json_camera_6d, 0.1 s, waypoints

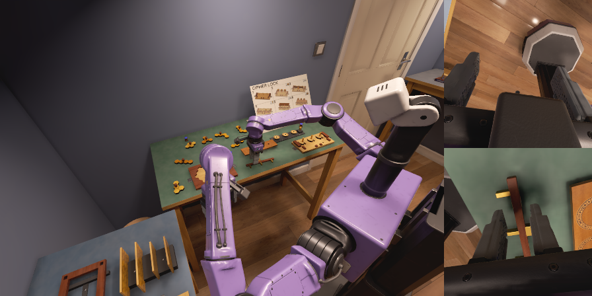R 167 59 1047, 6 78 63, -28 -59 76, 31. L -3 192 652, 6 78 63, 75 -45 48, 94. Base. Camera 748, -7 -78 -63
{"right": {"position": [0.167, 0.059, 1.047], "rotation": [-0.958, 0.224, -0.180, -0.280, -0.589, 0.758], "gripper": 0.031}, "left": {"position": [-0.003, 0.192, 0.652], "rotation": [-0.655, -0.440, 0.615, 0.753, -0.450, 0.480], "gripper": 0.094}, "base": [0.000, 0.000, 0.000]}

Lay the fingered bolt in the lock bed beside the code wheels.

{"right": {"position": [0.169, 0.074, 1.059], "rotation": [-0.955, 0.232, -0.184, -0.289, -0.585, 0.758], "gripper": 0.024}, "left": {"position": [-0.003, 0.191, 0.653], "rotation": [-0.655, -0.440, 0.615, 0.753, -0.449, 0.480], "gripper": 0.094}, "base": [0.000, 0.000, 0.001]}
